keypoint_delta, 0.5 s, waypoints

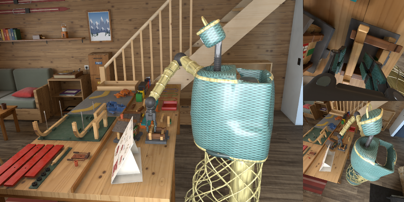R -36 867 1850, -1 100 0, 99 1 -13, 51. Base. Camera 951, -1 32 95, 100 4 0

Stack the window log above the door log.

R500434499501500502501500502 B500500500
